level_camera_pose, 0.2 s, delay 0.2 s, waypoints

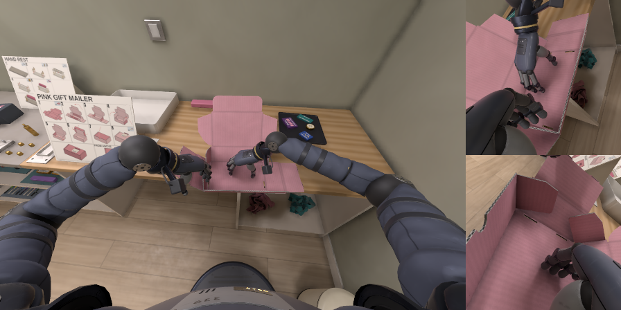R 39 555 380, 0 100 0, -98 0 21, 78, tips 15 1 125, 21 94 126, 4 95 125, -12 97 122, -28 97 106. L -117 439 259, -7 99 -7, -71 -11 -70, 65, tips 14 -6 125, 21 -86 126, 4 -87 125, -13 -87 122, -27 -89 109. Base. Head 0 49. Camera 1373, 0 75 66, 100 0 0
R510639345500600500402500521078t500500500i500500500m500500500r500500500l500500500 L471610315493599493429489430065t500500500i500500500m500500500r500500500l500500500 B500500500 E500500

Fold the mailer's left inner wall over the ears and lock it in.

R513638347500600500401500512082t500496500i500502500m500501500 L475612315493599492436489424065l499500500 B500500499
